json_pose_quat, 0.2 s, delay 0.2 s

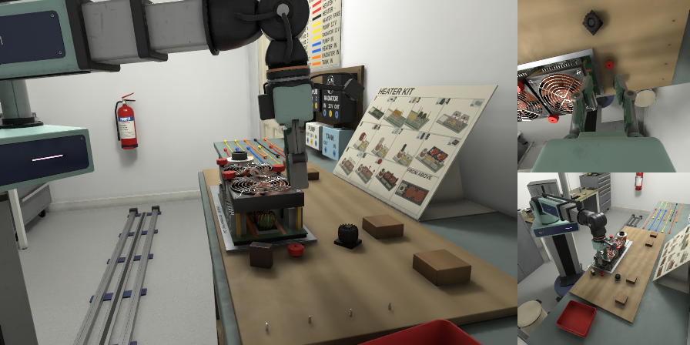R 567 312 142, 6 4 -100, 62 -79 0, 37. Base. Camera 829 -141 276, -58 78 -24, 81 59 -3
{"arm": {"position": [0.567, 0.312, 0.142], "rotation": [0.010, -0.944, -0.327, -0.036], "gripper": 0.037}, "base": [0.000, 0.000, 0.000]}

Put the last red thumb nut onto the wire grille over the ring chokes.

{"arm": {"position": [0.576, 0.294, 0.103], "rotation": [-0.004, -0.683, -0.730, -0.018]}}
